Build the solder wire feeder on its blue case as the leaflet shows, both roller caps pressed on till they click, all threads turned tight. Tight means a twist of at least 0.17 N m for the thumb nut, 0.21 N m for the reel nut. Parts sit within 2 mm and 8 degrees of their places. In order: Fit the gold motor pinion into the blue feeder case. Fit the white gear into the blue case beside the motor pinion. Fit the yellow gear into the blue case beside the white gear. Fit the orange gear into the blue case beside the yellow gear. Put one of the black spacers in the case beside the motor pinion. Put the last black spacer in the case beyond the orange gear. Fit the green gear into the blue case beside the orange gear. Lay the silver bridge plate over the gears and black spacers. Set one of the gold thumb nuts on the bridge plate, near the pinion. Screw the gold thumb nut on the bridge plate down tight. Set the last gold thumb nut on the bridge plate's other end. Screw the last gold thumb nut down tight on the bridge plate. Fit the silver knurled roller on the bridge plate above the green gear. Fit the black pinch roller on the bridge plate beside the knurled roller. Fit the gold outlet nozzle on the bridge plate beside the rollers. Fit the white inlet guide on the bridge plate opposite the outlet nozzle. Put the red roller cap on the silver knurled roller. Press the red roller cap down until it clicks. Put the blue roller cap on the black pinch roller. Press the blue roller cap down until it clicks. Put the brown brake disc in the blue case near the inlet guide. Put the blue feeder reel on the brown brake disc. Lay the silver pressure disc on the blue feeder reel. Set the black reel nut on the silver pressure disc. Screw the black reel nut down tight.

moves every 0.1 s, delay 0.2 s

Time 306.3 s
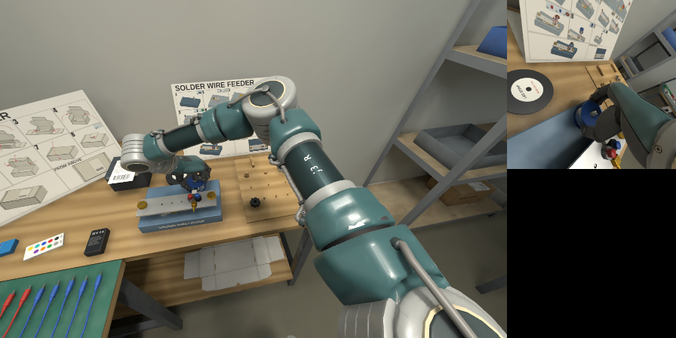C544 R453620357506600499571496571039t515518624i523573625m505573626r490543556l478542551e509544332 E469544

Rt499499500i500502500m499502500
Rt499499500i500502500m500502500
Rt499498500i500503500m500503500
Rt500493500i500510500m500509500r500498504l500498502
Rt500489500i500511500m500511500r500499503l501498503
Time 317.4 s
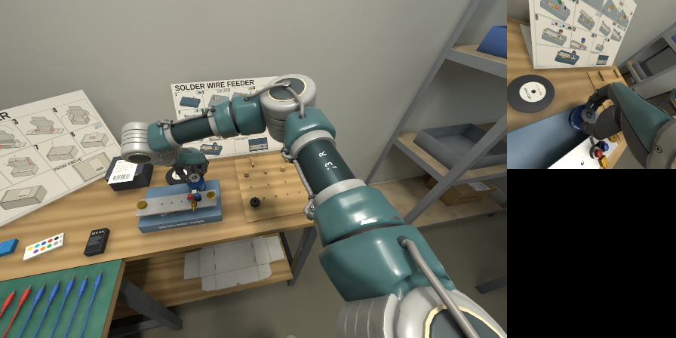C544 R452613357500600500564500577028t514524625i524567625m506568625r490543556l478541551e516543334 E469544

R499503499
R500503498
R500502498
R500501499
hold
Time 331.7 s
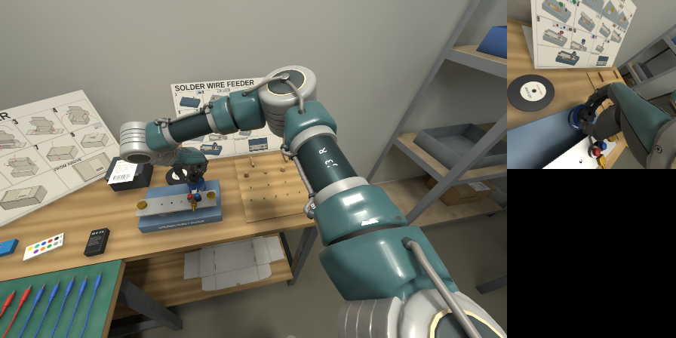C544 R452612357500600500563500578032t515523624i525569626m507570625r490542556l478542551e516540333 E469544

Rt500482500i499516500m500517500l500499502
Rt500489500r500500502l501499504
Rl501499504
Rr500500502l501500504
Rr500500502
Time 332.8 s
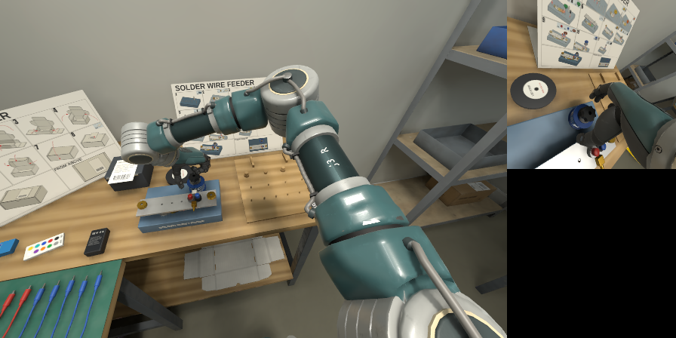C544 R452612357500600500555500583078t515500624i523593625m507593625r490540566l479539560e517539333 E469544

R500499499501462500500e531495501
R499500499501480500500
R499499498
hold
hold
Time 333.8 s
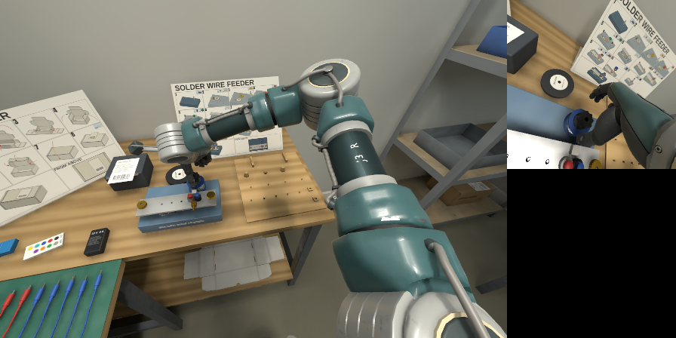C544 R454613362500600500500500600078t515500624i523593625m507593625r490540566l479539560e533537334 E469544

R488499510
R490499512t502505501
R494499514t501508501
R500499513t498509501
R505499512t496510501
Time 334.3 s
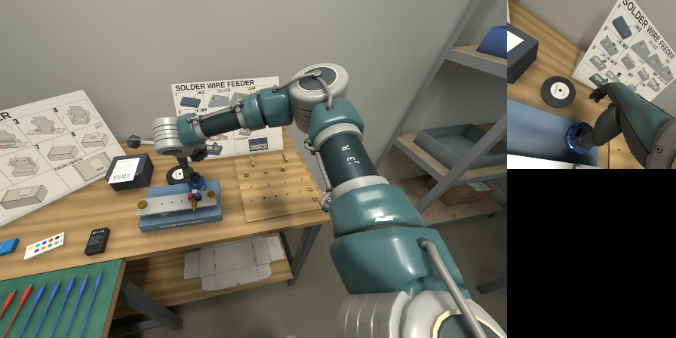C544 R449613368500600500499500600084t518494624i523593625m507593625r490540566l479539560e529539335 E469544

R510499509t494509501
R513499505t492507500e510498500
R515500499t490504500
R513500494t491498499
R509500490t494495499
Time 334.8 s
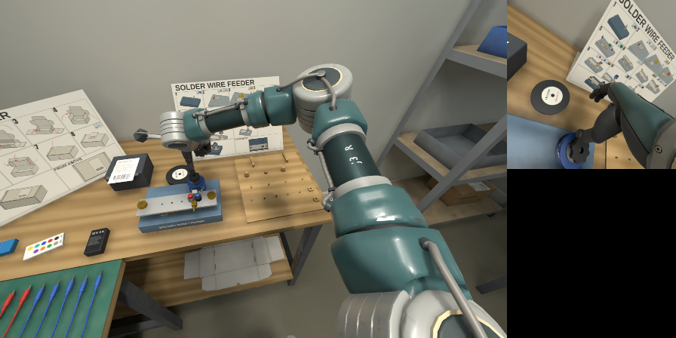C544 R452612373500600500500500600070t517508625i523593625m507593625r490540566l479539560e531539334 E469544

R505500487t497492499
R500500486t500492500
R496500486t502491500
R491499488t505491500
R487499491t508492500
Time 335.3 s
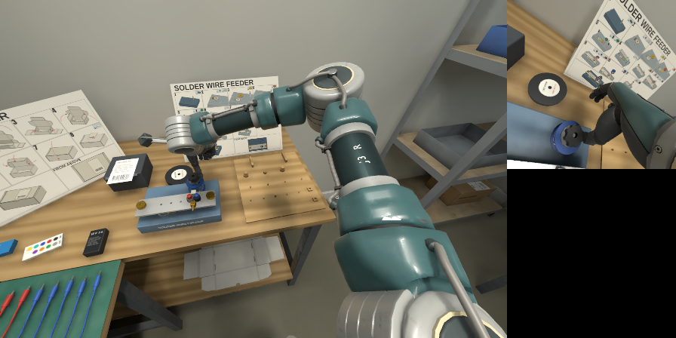C544 R455612368500600500500500600073t507505624i523593625m507593625r490540566l479539560e535539334 E469544

R484499496t511495500
R485499502t513500501
R488499508t512504501e489501500
R493499513t508507501e493500500
R500499513t503507501e498500500
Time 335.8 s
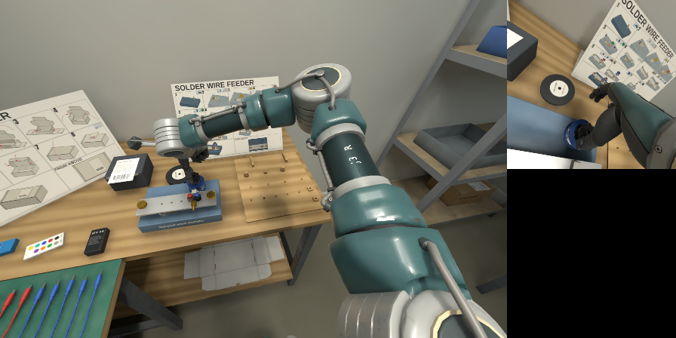C544 R450613367500600500499500600086t516493623i523593625m507593625r490540566l479539560e530539335 E469544

R505499511t499506501
R508498508t496505501
R511499504t494504501
R513500499t492502500
R514500495t490499500
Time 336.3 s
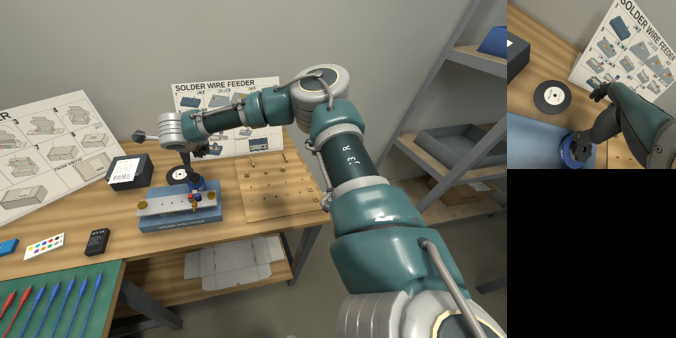C544 R451613373500600500500500600076t524502625i523593625m507593625r490540566l479539560e530539334 E469544

R511500490t488495499
R507501486t488491499
R501501483t491488498
R495501484t496486498
R490500487t501489498
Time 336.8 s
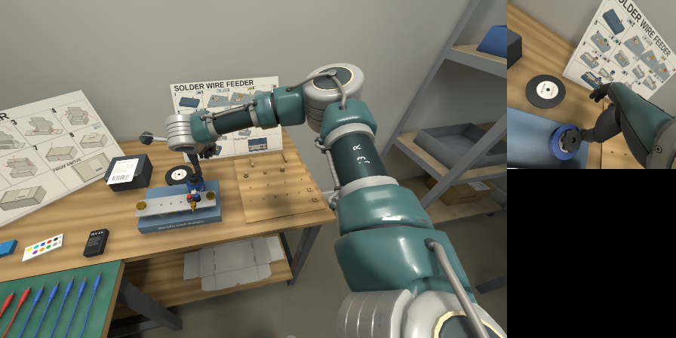C544 R456612370500600500500500600070t510509625i523593625m507593625r490540566l479539560e535539334 E469544

R488500491t505492499
R490499494t508496500
R495499497t510499501
Rt511502502
Rt510504502
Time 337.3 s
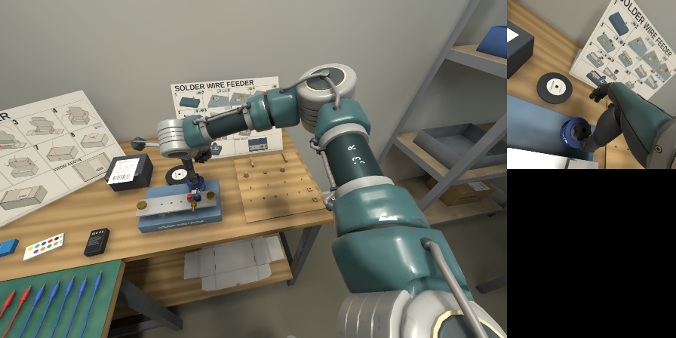C544 R452613366501600500499500600084t508494622i523593625m507593625r490540566l479539560e532539335 E469544

Rt509506502
R496499501t507508501e496497499
R491499503t505509501
R489499506t503511501
R492499510t500511501
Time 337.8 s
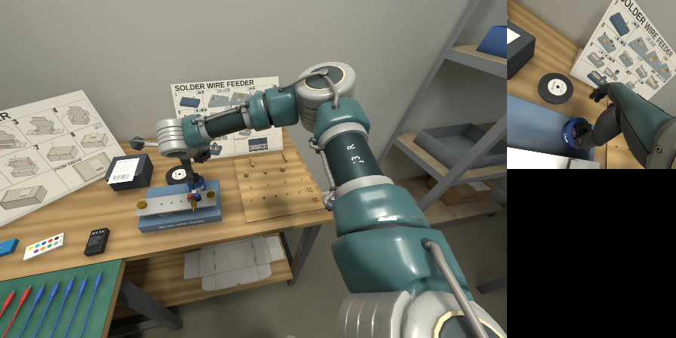C544 R451613366500600500499500600085t518493623i523593625m507593625r490540566l479539560e531538335 E469544

R497499511t498509501
R502499511t496507501
R507499509t494504501
R510499507t494502500
R512499502t492500500
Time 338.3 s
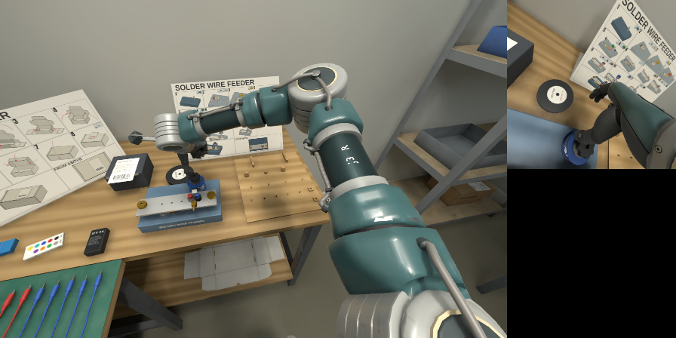C544 R449612371500600500500500600074t521505625i523593625m507593625r490540566l479539560e529539334 E469544

R513500497t491498499
R512500492t491494499
R508500488t493492499
R503500486t497490499
R497500485t500490499e498498500
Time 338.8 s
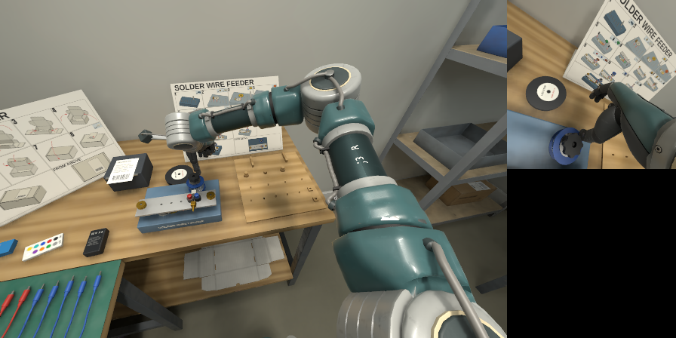C544 R455612371500600500500500600070t512508625i523593625m507593625r490540566l479539560e534539334 E469544

R493500486t503491499e493498500
R489500489t506491499e489499500
R486500493t509494500
R485499499t512498501
R486498505t513502502
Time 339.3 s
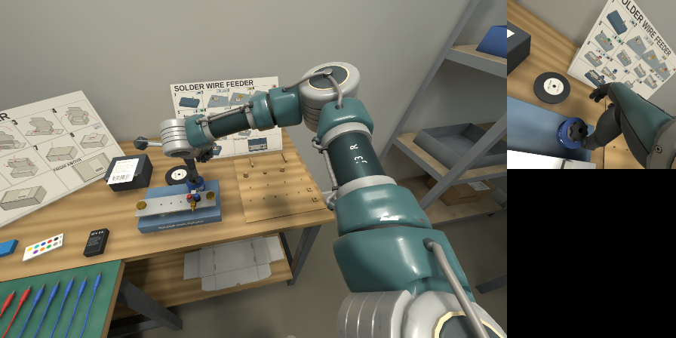C544 R453613366501600500499500600083t506496623i523593625m507593625r490540566l479539560e533539334 E469544

R490498510t512505502
R496499513t506508501
R502499512t501509501
R506499509t498508501
R510499506t495505500
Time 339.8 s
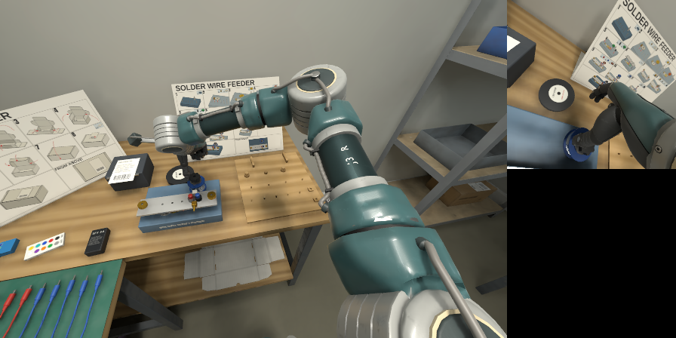C544 R449613370500600500500500600082t522496624i523593625m507593625r490540566l479539560e529540334 E469544

R512500501t493503500
R514500497t491500500
R512500492t489497500e511496499
R509500487t488493499
R503501484t490490499
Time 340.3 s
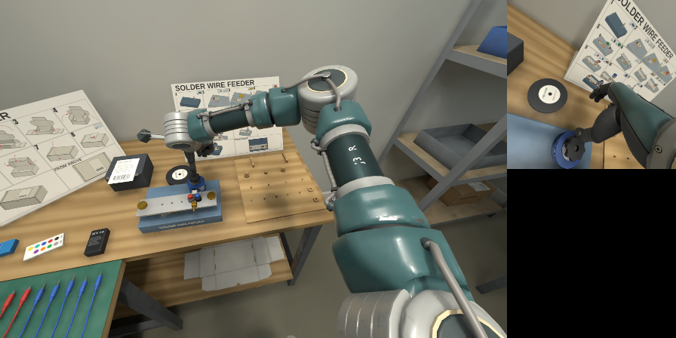C544 R454612372500600500501500600069t522509625i523593625m507593625r490540566l479539560e533540334 E469544

R497500483t494487499
R492500486t499487499
R488500489t504490499
R489500492t507493499
Rt510497500
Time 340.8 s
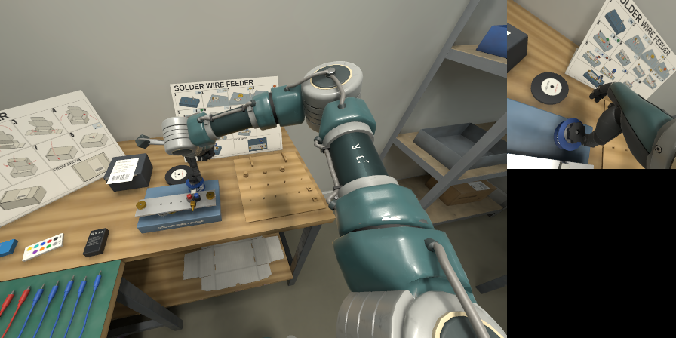C544 R454612367500600500500500600079t505499624i523593625m507593625r490540566l479539560e534538334 E469544

R497499498t511501501
Rt509503501
Rt508505501
R498500500t507507501
R496500501t505507501
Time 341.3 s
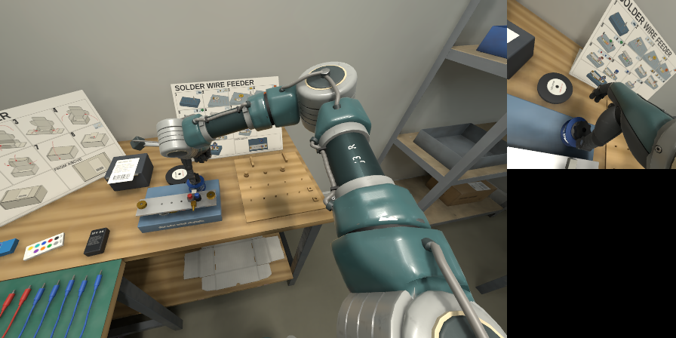C544 R452612366500600500499500600085t514493623i523593625m507593625r490540566l479539560e532539335 E469544

R494499503t504508501
R494499504t502509501
R495499504t500510501
R496499504t498511501
R497499505t496511501
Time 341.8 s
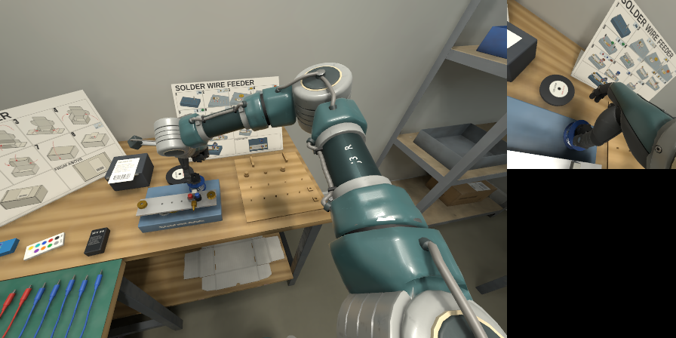C544 R450613367500600500500500600083t521496624i523593625m507593625r490540566l479539560e531539335 E469544

R498499505t495511501
R500499505t493510501
R501499505t492508500
R502500505t491505500
R503500504t490502500
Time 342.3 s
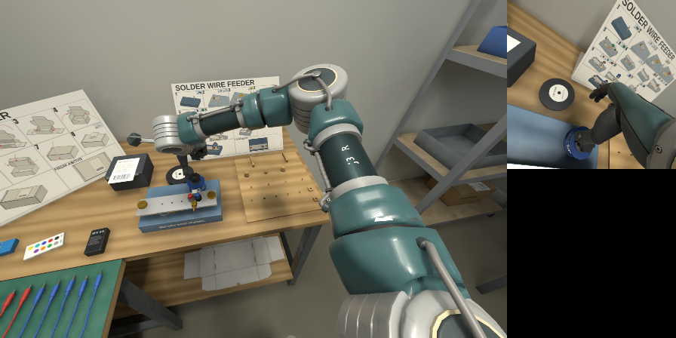C544 R449612369500600500500500600075t521504625i523593625m507593625r490540566l479539560e529539335 E469544

R504500504t489501500
R505500504t488500499
R507500502t488497499
R507500500t490495499
R506500499t494492499e504498500
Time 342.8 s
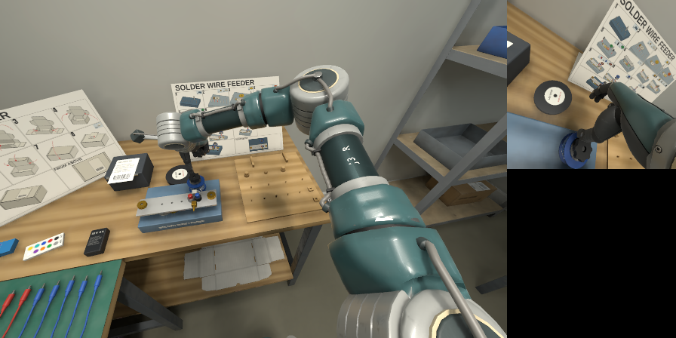C544 R450612372500600500501500600069t515509625i523593625m507593625r490540566l479539560e530540334 E469544

R505500498t496491499
R505500496t499490499
R505500495t500489499
R505500494t501488498
R504500493t503487498
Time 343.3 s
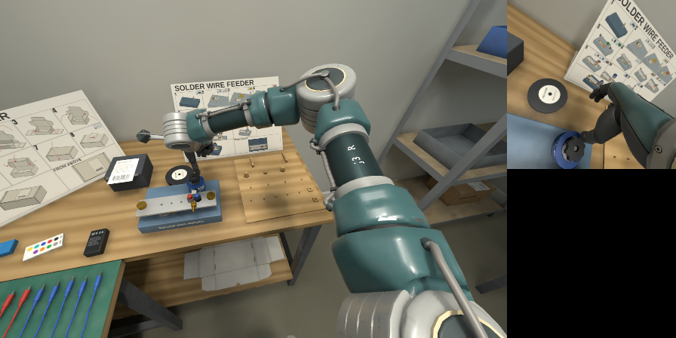C544 R453613373500600500500500600071t510507625i523593625m507593625r490540566l479539560e532539334 E469544

R503499492t504487498
R501499491t505488499
R499500490t507490499
R498500490t508492499
R497499491t510495499
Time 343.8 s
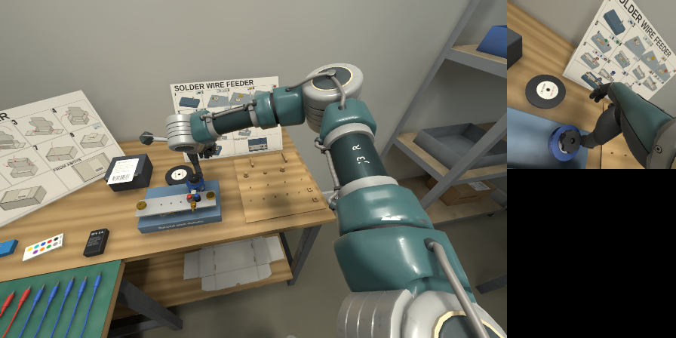C544 R456613371500600501500499600079t509499624i523593625m507593625r490540566l479539560e535539334 E469544

R496499491t511497500
R494499492t512500500
R493499493t512502501
R492499494t513505501
R491499495t513506501
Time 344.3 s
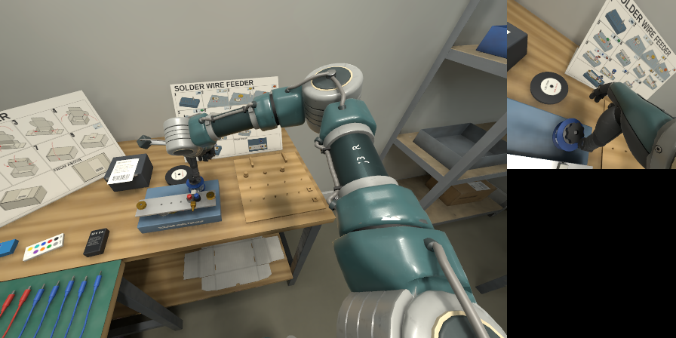C544 R455613368501600500499500600084t510494623i523593625m507593625r490540566l479539560e534539334 E469544

R491499497t513506501
R491499500t512507500
R492499502t509508500
R494499503
R496498502t500506501
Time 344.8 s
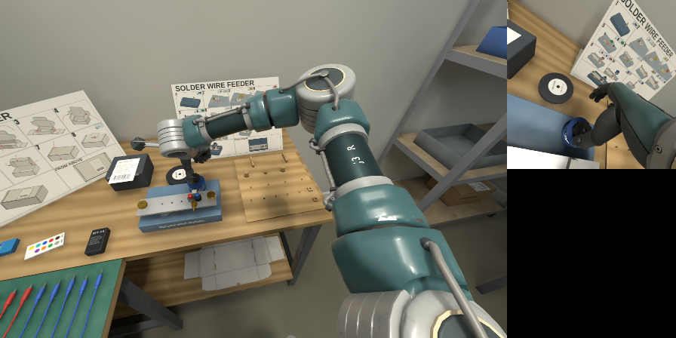C544 R452613366500600500499500600082t523496623i523593625m507593625r490540566l479539560e532539335 E469544

R496498502t498504501
R496498503t496504501
R497499503t495504501
R498500504t493504500e496497499
R499500504t491503500e497497499
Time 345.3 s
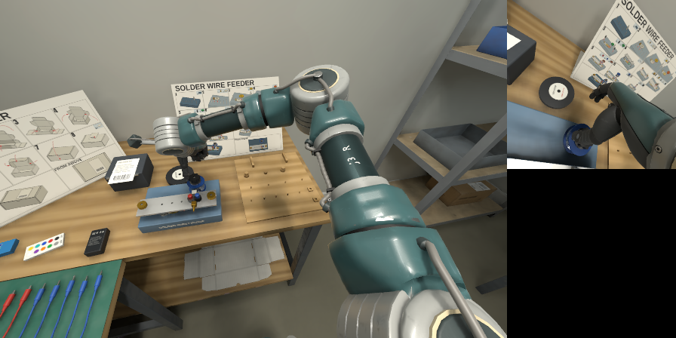C544 R449613368500600500500500600077t525501624i523593625m507593625r490540566l479539560e530540335 E469544

R500499504t490502500e499500500
R502499504t489501500e501503501
R504500504t489500500
R505500504
R507500504t487501499
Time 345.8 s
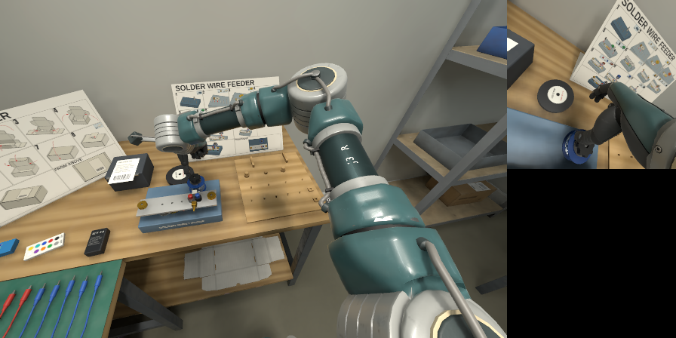C544 R449613371500600500500500600076t521502624i523593625m507593625r490540566l479539560e529539334 E469544

R508500503t486501499
R509500501t485499499
R508500499t485497498
R507500497t490493498
R505500496t496492499
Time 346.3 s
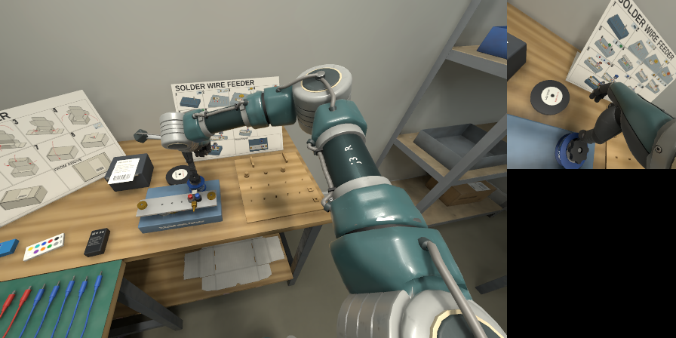C544 R452613373500600500501500600071t511507625i523593625m507593625r490540566l479539560e531540334 E469544

R504500495t502493500
R504500495t506495500
R504500494t508495500
R503500493t508494500
R501500492t508493500
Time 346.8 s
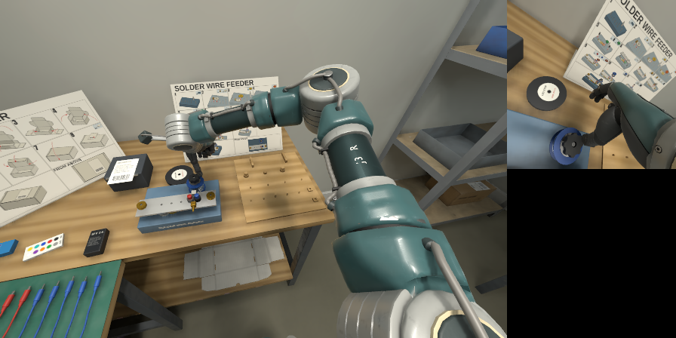C544 R455613372500600500500500600075t507503624i523593625m507593625r490540566l479539560e534540334 E469544

R499500490t508491500
R498500489t508489500
R497501489t508486499
R495501489t509483498
R499499499500500500500t510481498
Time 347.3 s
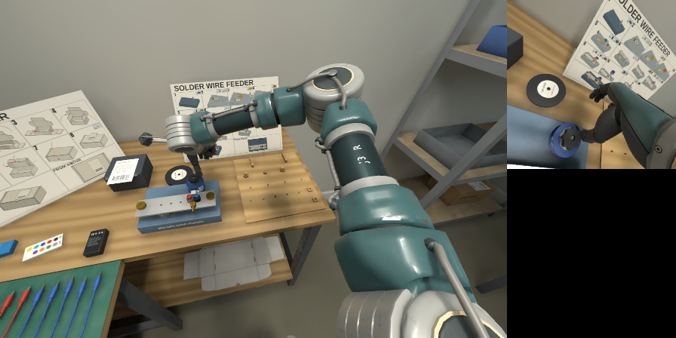C544 R456612369500600501500499600069t511509625i523593625m507593625r490540566l479539560e535539334 E469544

Rt511479498
Rt512481497
Rt511483497
Rt511483497
Rt511484497
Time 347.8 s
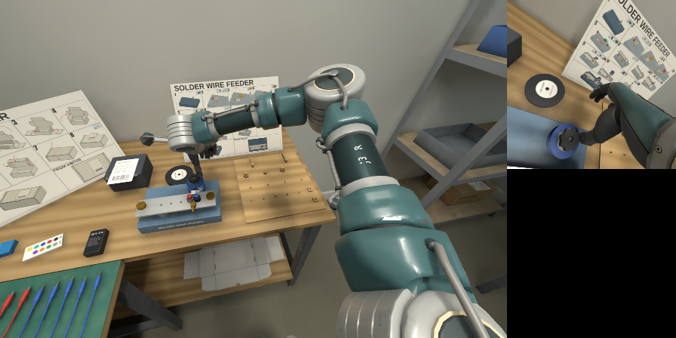C544 R456612370501600501499499600075t513503625i523593625m507593625r490540566l479539560e536539334 E469544

R498498497t504497499i500494500m500495500
R501495503t502506499i500489500m500489500
R504492507t501508500i500487500m500488500
R505491506t500511500i500494500m500489500
R503493498t500505500i500495500m500495500
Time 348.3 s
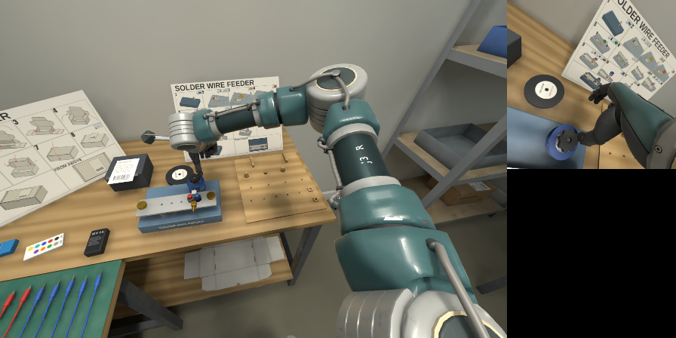C544 R457611372500600501499499600065t515505624i523585625m507586625r490540566l479539560e537539334 E469544

R497496487t500504500i500496500m500496500
R492498477t500504500
R489499471t500500501i501500500m499500500e489494499
R489500471t500507500i500497500m500497500l500500499e488494499
R490502475t500501500i500499500m500500501l500499500e489499500
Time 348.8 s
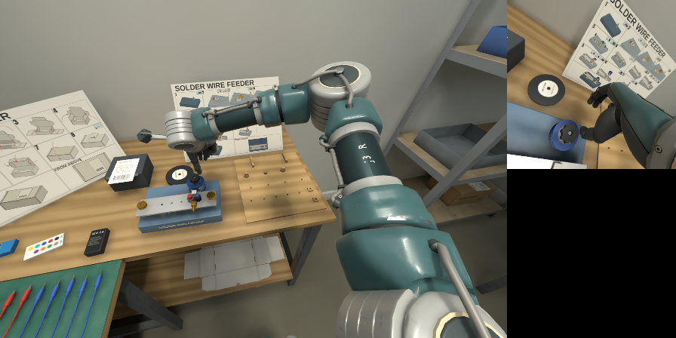C544 R456609367500600501500499600047t515515624i523577625m507577625r490540566l479539560e537538334 E469544

R493505482t500506499i500497500m500498500l500500499
R497508490t500499500i500501500m500501500l501500500
R499507496
Rl500500501
hold
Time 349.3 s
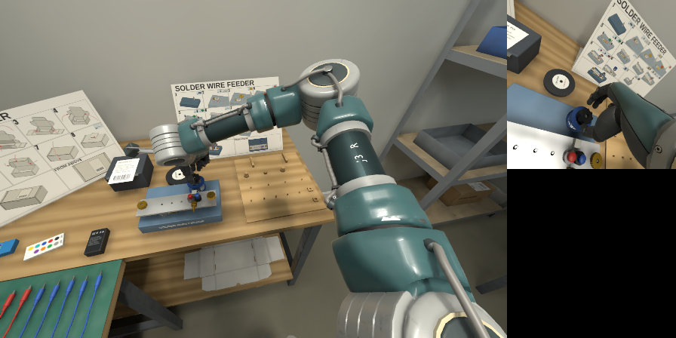C544 R453612358500600501500499600042t515518624i524576625m506576625r490540566l479539559e533537334 E469544

R500500499
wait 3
R500499499
hold
hold
R499500497t500506500i500495500m500495500
R498501496
R498501496t500505500i500495500m500495500
Rt500505500i500495500m500495500
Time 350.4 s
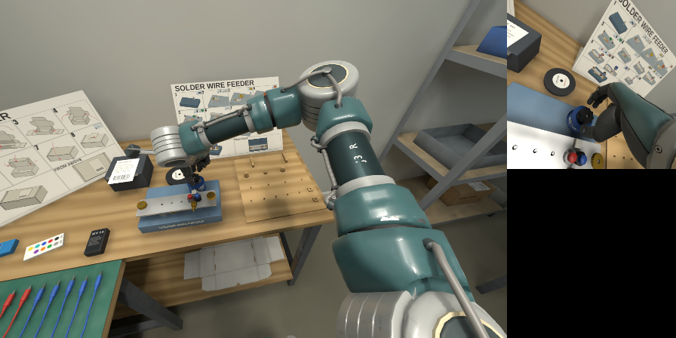C544 R453612358500600501500499600042t515518625i524575625m506575625r490540566l478539560e532538334 E469544

R499500498t500505500i500495500m500495500
Rt500505500i500495500m500495500
Rt500500499i500495500m500499500
Rt501508498i500497499m500496498l501500499
Rt502523493i499491497m499490496r500500498l501500497
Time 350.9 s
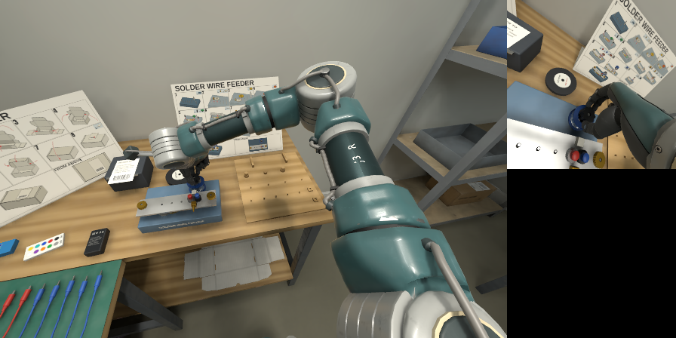C544 R452613357500600501500499600027t515525625i524567626m506568626r490540566l478539560e532538334 E469544

Rt503533488i498486495m499485494r500500497
R500500499500501500500i498486495r500500497l501500497
R500500499500508500500t503531488i498485495m500484494r500500497l501500497
R500499499500516500500r500500497
R500499499500520500500r500500497l500500498
R500500499500521500500t505532487i497485495m500483493r500501497l500500498
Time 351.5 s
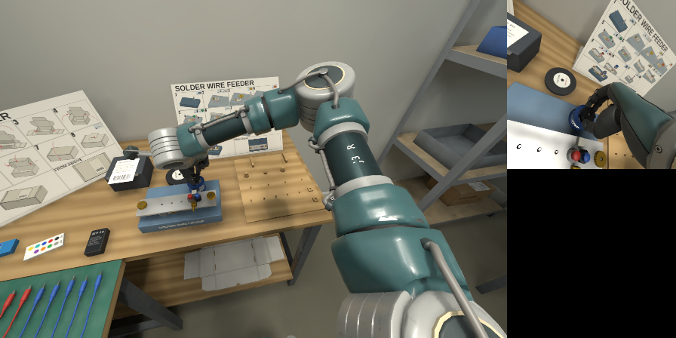C544 R452613357500600500504499600023t515528624i525566625m506567625r490540562l479539556e531539334 E469544

R501500499500521500500t507535484i496483494m499481491l500500498e481500498
R501500499500520500500r500501498l500501498
R501499498500520500500t508535484r500501498
R501499498500520500500m500481492l500501499
R501500498500515500500
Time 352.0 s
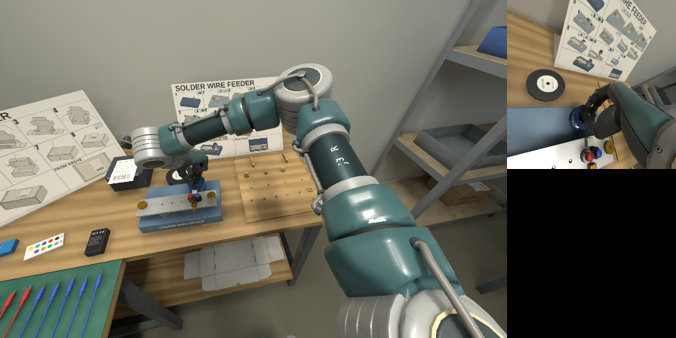C544 R452613357500600500540500592022t512529624i524565625m506567625r490541558l479540553e522539334 E469544

R501499498500510500500t509535485r499501499l500501499
R501499498500508499500
R501500498500507499500
R501500498500507500500t511536484r500501499l500501500
R501499498500507500500
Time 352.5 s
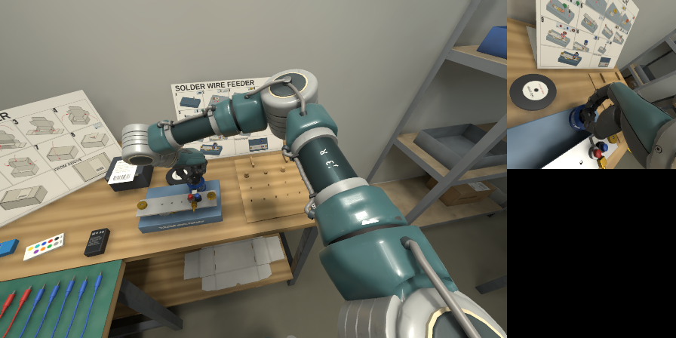C544 R452613357500600501562499579022t511528624i524565625m507567625r490542556l478541551e516541333 E469544

R501499498500507500500
R500500498500507500500
R500500498500508500500t512536484
R501499498500508500500
R501499498500507500500
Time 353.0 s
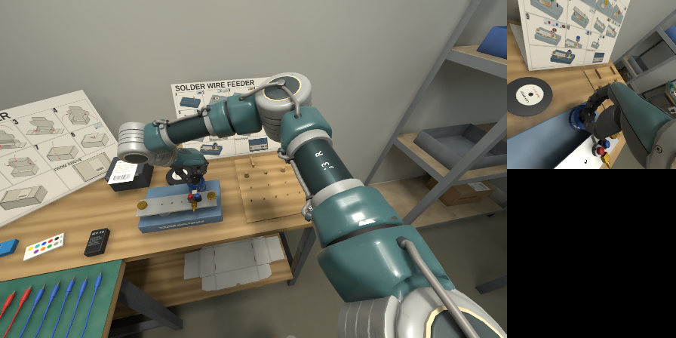C544 R452613357500600501571499571022t512529624i524565625m508567625r490543556l478542551e514543333 E469544

R500500498500507500500
R500499499500498500500
Rt513536484m498481491
hold
hold
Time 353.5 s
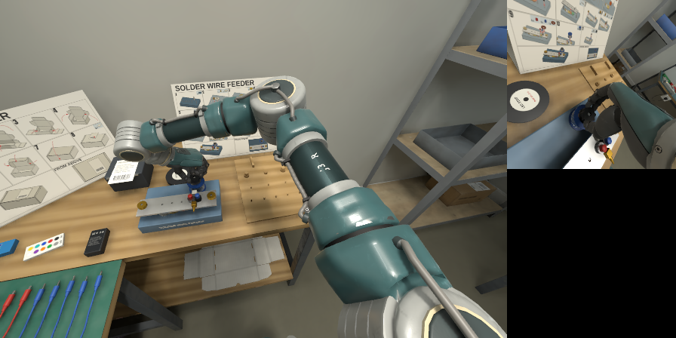C544 R452613357500600501576499565023t512528624i524565625m507567625r490543556l478542551e513543333 E469544

hold
R500499498500510500500e491501498
R500499498500518500500e485495495
R500499498500514500500
Rt513537483i497482494
R500499498
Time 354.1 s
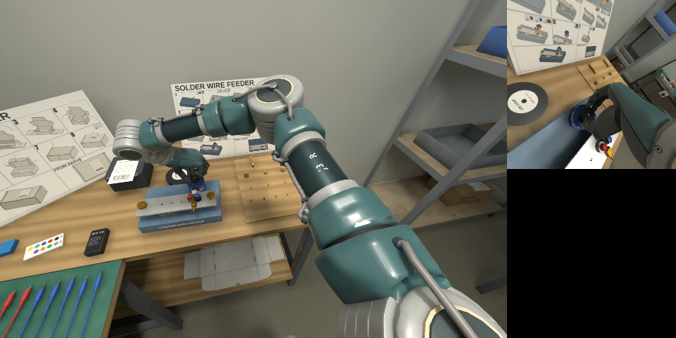C544 R452613357500600501582499557023t513528624i524565625m507566625r490543556l478542551e510542332 E469544

hold
Rt510528489i497486495m498486494
Rt504510498i498495499m499495499
Rt500499500i500501500m501500500
Rt500499500i500501500m501501500
Rt501499500i500502500m500501500
R499499499t501498500i500502500m500502500
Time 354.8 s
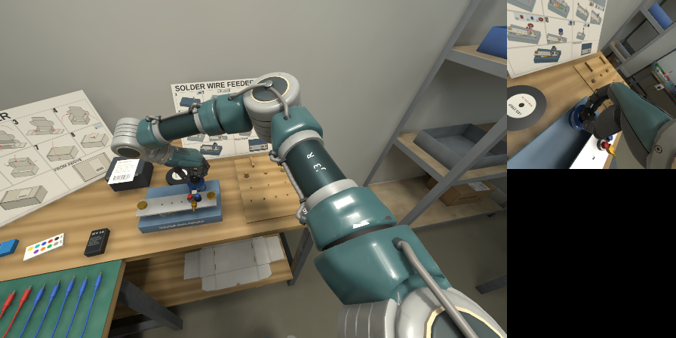C544 R452613357500600501584499554025t513527624i525566625m507568625r490543556l478542551e509542331 E469544

Rt501493500i499505500m500505500r500499501l500499501
Rt501489500i499511500m500512499r500499502l501498504
Rt501486500i499515500m499515500r500498506l500499503
Rt501485500i499517500m499516500r500499504l501498505
Ri499510500m499509500l500500503
